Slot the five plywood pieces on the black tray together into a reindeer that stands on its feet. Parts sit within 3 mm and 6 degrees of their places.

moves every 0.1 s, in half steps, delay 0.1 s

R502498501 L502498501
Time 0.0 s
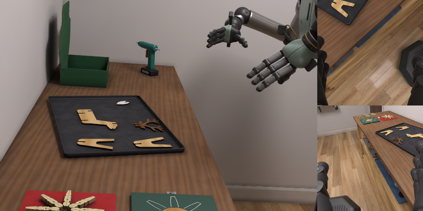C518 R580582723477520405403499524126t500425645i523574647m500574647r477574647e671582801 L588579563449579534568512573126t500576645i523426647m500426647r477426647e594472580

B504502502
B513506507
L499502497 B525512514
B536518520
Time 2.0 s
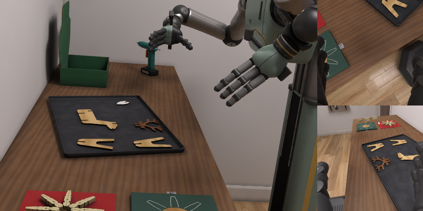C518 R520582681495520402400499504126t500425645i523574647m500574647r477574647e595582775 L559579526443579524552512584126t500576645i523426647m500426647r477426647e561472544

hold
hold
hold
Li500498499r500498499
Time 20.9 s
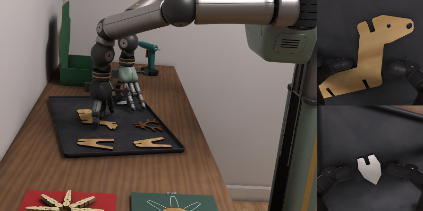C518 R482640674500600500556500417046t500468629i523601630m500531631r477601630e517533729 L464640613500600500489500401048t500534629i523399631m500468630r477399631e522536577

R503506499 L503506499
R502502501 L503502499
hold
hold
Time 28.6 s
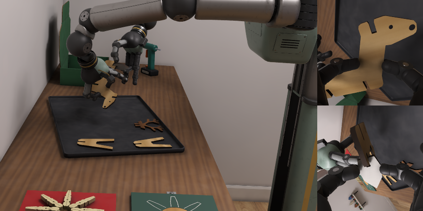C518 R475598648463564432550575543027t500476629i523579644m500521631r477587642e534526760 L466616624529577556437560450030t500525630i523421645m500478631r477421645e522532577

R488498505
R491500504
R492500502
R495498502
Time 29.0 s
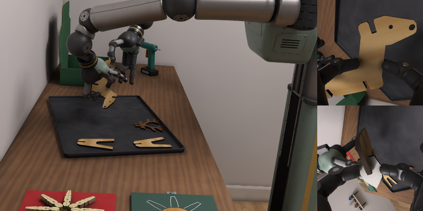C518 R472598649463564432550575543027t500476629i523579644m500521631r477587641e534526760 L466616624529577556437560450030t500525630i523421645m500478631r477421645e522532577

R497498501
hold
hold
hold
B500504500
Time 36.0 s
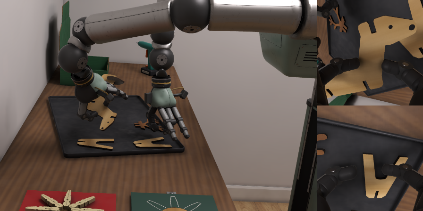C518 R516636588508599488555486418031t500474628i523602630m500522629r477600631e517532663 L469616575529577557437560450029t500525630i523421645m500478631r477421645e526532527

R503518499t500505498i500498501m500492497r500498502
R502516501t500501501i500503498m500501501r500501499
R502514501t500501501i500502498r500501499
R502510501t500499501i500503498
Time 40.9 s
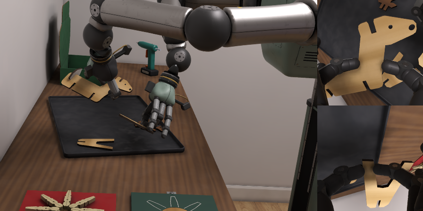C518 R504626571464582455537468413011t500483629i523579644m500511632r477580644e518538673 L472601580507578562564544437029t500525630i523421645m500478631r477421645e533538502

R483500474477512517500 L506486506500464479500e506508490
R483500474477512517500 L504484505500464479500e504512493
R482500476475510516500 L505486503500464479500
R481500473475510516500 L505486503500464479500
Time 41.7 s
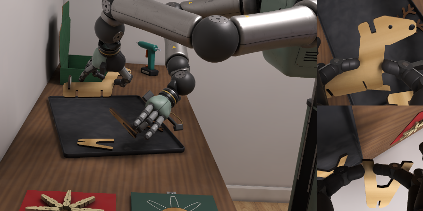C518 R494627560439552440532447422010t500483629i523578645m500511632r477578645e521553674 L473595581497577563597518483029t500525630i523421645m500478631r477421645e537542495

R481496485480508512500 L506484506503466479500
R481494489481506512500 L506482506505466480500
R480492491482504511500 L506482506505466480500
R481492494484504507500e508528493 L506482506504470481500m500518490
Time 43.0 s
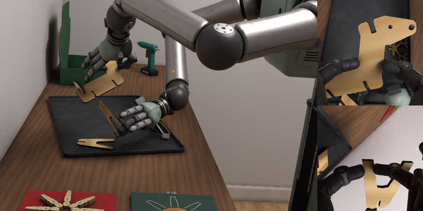C518 R484624556429528436534434433010t500483629i523578645m500511632r477578645e524564668 L475587584488576564594489531029t500525630i523421645m500478631r477421645e539546493

hold
hold
L501498503
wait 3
R497492505
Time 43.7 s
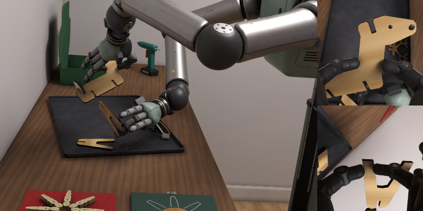C518 R484624556429528436534434433010t500483629i523578645m500511632r477578645e524564668 L474587584488576564594489531029t500525630i523421645m500478631r477421645e539546493

R491488511500498500500
R490488513
R491490511499498497500
R497494505
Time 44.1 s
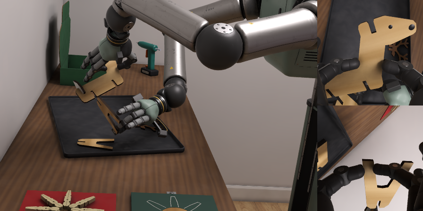C518 R482623558430529435534434434010t500483629i523578645m500511632r477578645e523563671 L474587584488576564594489531029t500525630i523421645m500478631r477421645e539546493

hold
hold
hold
R501498503499498502500
R500496504
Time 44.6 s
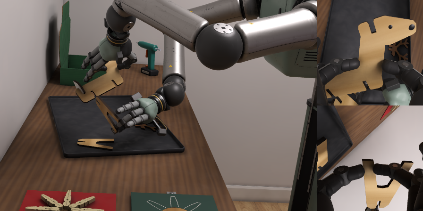C518 R482622558430529434534433434010t500483629i523578645m500511632r477578645e523562672 L474587584488576564594489531029t500525630i523421645m500478631r477421645e539546493

R496494507
R494492506
R492488509
R491486511
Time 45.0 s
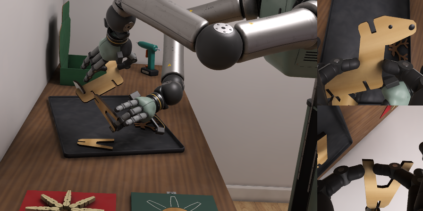C518 R480621559431528434535433434010t500483629i523578645m500511632r477578645e523561673 L474587584488576564594489531029t500525630i523421645m500478631r477421645e539546493

R489486512
R488488514
R489488512
R490488510
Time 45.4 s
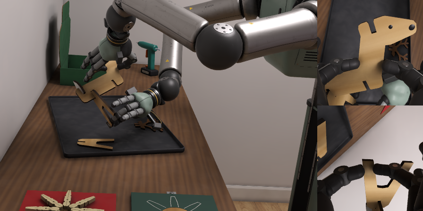C518 R477619562431528434535433435010t500483629i523578645m500511632r477578645e523559676 L474587584488576564594489531029t500525630i523421645m500478631r477421645e539546493

R490488510
R492490509e497488505
R493490508e496488502
R494490506
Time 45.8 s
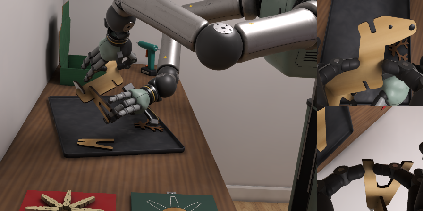C518 R475617564431528434535433435010t500483629i523578645m500511632r477578645e523556678 L474587584488576564594489531029t500525630i523421645m500478631r477421645e539546493

R496492507
R499494506
hold
hold
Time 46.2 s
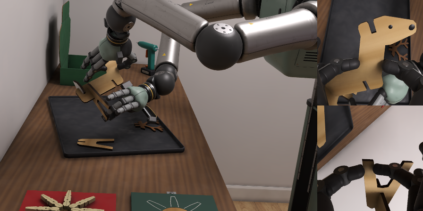C518 R474615565431528434535433435010t500483629i523578645m500511632r477578645e523555679 L474587584488576564594489531029t500525630i523421645m500478631r477421645e539546493

hold
Rt500506497m500491495
Rt500501500m500499500
R502498501t500499500m500501500
R502498504
R508496509t500498500m500502500
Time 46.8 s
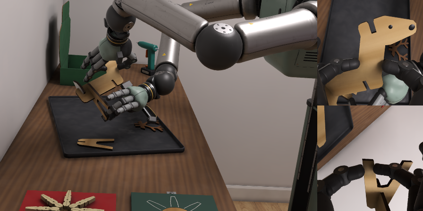C518 R474615565431528434535433435011t500483629i523578645m500512632r477578645e523555679 L474587584488576564594489531029t500525630i523421645m500478631r477421645e539546493

R519492515502500501500t500497500i500502499m500503500r500502499
R529486526503500499500t500495500i500512493m500507499r500513493
R539482533504500498500t500492500i500514492m500509498r500516491
R547480543508498493500i500514492m500509499r500515491e508466543 L502498497
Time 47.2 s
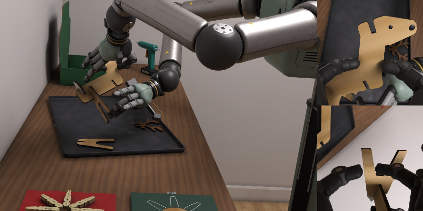C518 R478614569431530434534434434019t500480629i523583642m500516632r477585642e524554683 L474587584488575564594488531029t500525630i523421645m500478631r477421645e539546493

R556478548514496487500t500496500i500514490r500512491e508446551 L501498489498498499500
R557478550521494482500t500499500i500511492m500503500r500509493 L501498482
R557480550526494478500r500507494 L499498477499498502500
R548484545528494475500i500504497 L497496469499496502500
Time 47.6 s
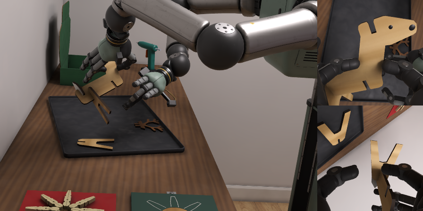C518 R490610579437545437530439427031t500475629i523599632m500523631r477600632e526544694 L474587581488576564594488532029t500525630i523421645m500478631r477421645e540546492

R536490539529492473500i500502498e499416506 L497498461500494500500
R523496532529492473500r500503497e491418483 L495498456500492500500
R515502522531494474500i500501499 L495500451500488500500
R506508515531494474500 L495500444500486500500
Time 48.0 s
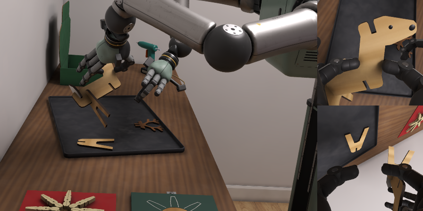C518 R497608587451567444525449418031t500475629i523602629m500523631r477600632e527527697 L473587573484576563592489537029t500525630i523421645m500478631r477421645e543546488

R497512510529492473500 L494498441500486500500e525492468
R487518502529492473500 L494496441500484500500e524492470
R481522496529492473500 L493496443500484500500
R472528489527492472500 L495498444500486500500
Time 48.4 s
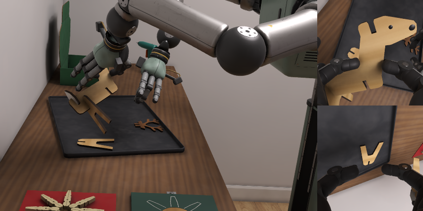C518 R496612588469585458522463410031t500475629i523602629m500523631r477600631e523517687 L471587560477576561587488547029t500525630i523421645m500478631r477421645e549545480

R462532481526492474500 L494498446499486502500
R456536475525492475500 L495500451500488500500
R457538474522492478500 L496498459500490500500
R459536475517494482500 L496496466
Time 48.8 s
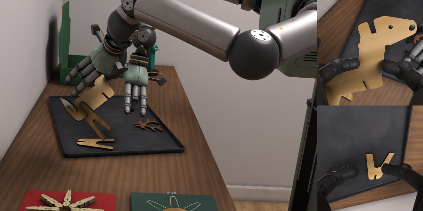C518 R488621584489596474522477405031t500475629i523602629m500523631r477600631e518516668 L469587549472576559582488555029t500525630i523421645m500478631r477421645e554545475

R462532478513496485500 L498496471500496500500
R467530481511496488500 L498498476500496500500
R472526484507496492500 L500498479
R481520489505498496500 L500498484499498502500
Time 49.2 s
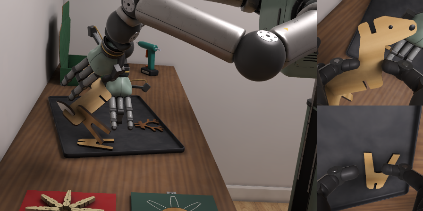C518 R480628579501599484524484404031t500475629i523602629m500523631r477600631e517522649 L468587542469576558581488558029t500525630i523421645m500478631r477421645e557545473

R488512493504500498500 L500498491
R495506497 L502498497
R499500502500500500500
R501498503
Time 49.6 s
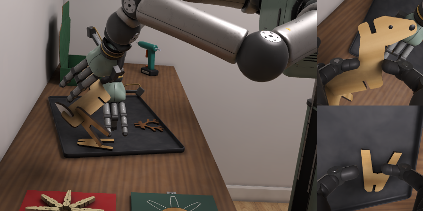C518 R477631577504599486524485404031t500475629i523602629m500523631r477600631e518526641 L468587539469575558580489559029t500525630i523421645m500478631r477421645e558545472

hold
hold
R503498502
R503504502
R503516502
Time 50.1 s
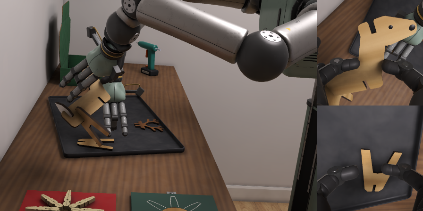C518 R477631577504599486524485404031t500475629i523602629m500523631r477600631e518526641 L468587539469575558580489559029t500525630i523421645m500478631r477421645e558545472

R504526505
R504528505
R502524504
R503520502e502512488
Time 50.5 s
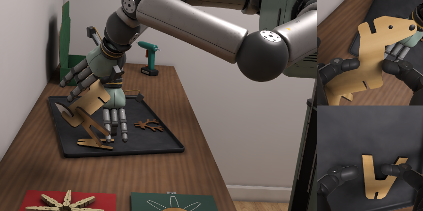C518 R477637578504599486524485404031t500475629i523602629m500523631r477600631e518529640 L468587539469576558580489559029t500525630i523421645m500478631r477421645e558545472

R503518502
R502514501
R501512503
R501508503
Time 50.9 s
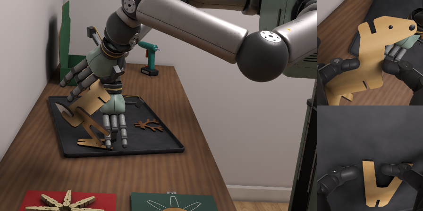C518 R478641577504599486524485404031t500475629i523602629m500523631r477600631e518531639 L468587539469575558580489559029t500525630i523421645m500478631r477421645e558545472

R503504502
R503504502
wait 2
Rt500500502m500498500r500502498
Rt500503501m500495500
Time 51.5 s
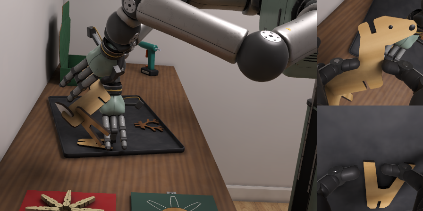C518 R477641578503599486524486404030t500476628i523602629m500523631r477600631e518532638 L468587539469575558580489559029t500525630i523421645m500478631r477421645e558545472

Rm500495500
Rt500503501m500495500
Rt500503501m500495500
Rm500495500
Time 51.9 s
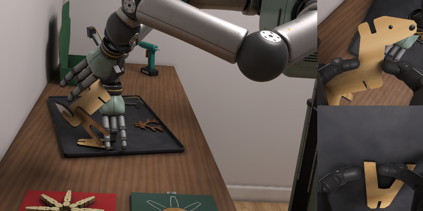C518 R477642578503599486524486404021t500479628i523602629m500518631r477600632e518532638 L468587540469575558580489559029t500525630i523421645m500478631r477421645e558545472

Rt500502501m500495500
Rt500503501m500495500
Rt500503501m500495500
Rt500503501m500495500
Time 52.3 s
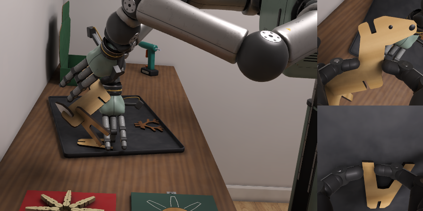C518 R477642578503599486524486404012t500482628i523602629m500512631r477600632e518532638 L468587539469575558580489559029t500525630i523421645m500478631r477421645e558545472

Rt500499500i500499501m500498498
Rt500500499i500497503m500497497r500500499
Ri500496504r500499501
Ri500494505m500498499r500498501
Ri500494505r500499501
